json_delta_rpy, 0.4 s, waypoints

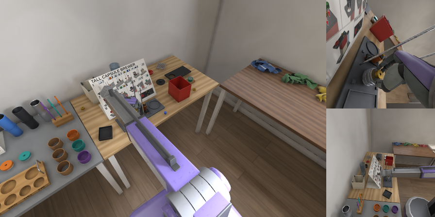R 718 -100 75, -29 -9 -95, -19 -97 15, 24, tips 12 28 122, 24 67 123, 6 67 124, -7 28 65, -16 31 57. Base. Camera 23 128 894, 55 -36 -75, -55 -84 0

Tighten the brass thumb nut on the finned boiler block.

{"arm": {"position": {"x": -2.9, "y": 0.9, "z": 0.1}, "rotation": {"roll": 0.1, "pitch": -0.2, "yaw": 44.9}, "grip": 0.29, "thumb": {"thumb_x": 0.0, "thumb_y": -0.9, "thumb_z": -1.0}, "index": {"index_x": 0.0, "index_y": 0.9, "index_z": 0.0}, "middle": {"middle_x": 0.0, "middle_y": 1.7, "middle_z": -1.0}, "ring": {"ring_x": -1.1, "ring_y": 0.0, "ring_z": 0.0}, "little": {"little_x": 0.3, "little_y": 0.0, "little_z": 0.4}}, "base": {"forward": -0.2, "left": 0.3, "turn_left": 0.0}}
